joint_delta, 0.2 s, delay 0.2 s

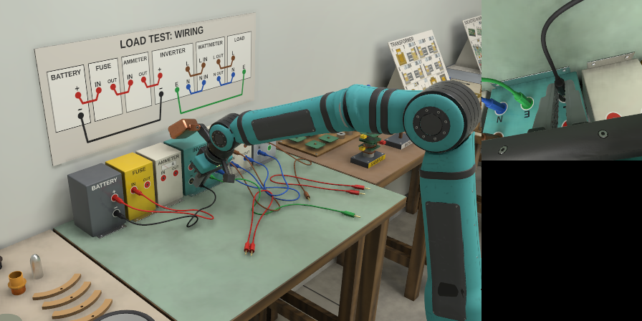R joints 11 7 105 -6 35 10, 814 -162 54, 53 -16 -83, 30 95 0, 11. Camera 106 1005 742, 40 -82 -42, -90 -44 0

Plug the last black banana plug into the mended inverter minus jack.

R501511486502501497489
